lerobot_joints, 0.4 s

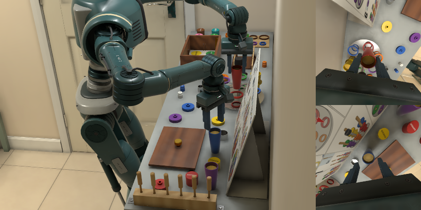R joints 85 79 -93 117 -94 83 -93, 373 -358 119, 0 1 -100, -75 -66 -1, 54. L joints 93 -5 -94 63 -86 88 -31, 485 -91 165, 0 0 -100, -99 15 0, 39. Torso joints 456. Base. Camera 251 -1705 1009, -4 86 -52, 100 -1 -8
{"right_j1.pos": 85.0, "right_j2.pos": 79.3, "right_j3.pos": -93.1, "right_j4.pos": 117.3, "right_j5.pos": -94.0, "right_j6.pos": 82.9, "right_j7.pos": -93.2, "right_grip.pos": 49, "left_j1.pos": 92.6, "left_j2.pos": -5.5, "left_j3.pos": -93.6, "left_j4.pos": 62.9, "left_j5.pos": -85.7, "left_j6.pos": 87.9, "left_j7.pos": -30.6, "left_grip.pos": 36, "t1.pos": 455.6, "forward.pos": 0.0, "left.pos": 0.0, "turn_left.pos": 0.0}

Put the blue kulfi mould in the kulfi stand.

{"right_j1.pos": 85.0, "right_j2.pos": 79.2, "right_j3.pos": -93.1, "right_j4.pos": 117.3, "right_j5.pos": -94.0, "right_j6.pos": 82.9, "right_j7.pos": -93.2, "right_grip.pos": 49, "left_j1.pos": 90.7, "left_j2.pos": -5.6, "left_j3.pos": -94.8, "left_j4.pos": 62.5, "left_j5.pos": -86.9, "left_j6.pos": 86.1, "left_j7.pos": -30.9, "left_grip.pos": 27, "t1.pos": 455.5, "forward.pos": -0.1, "left.pos": -0.1, "turn_left.pos": 0.0}
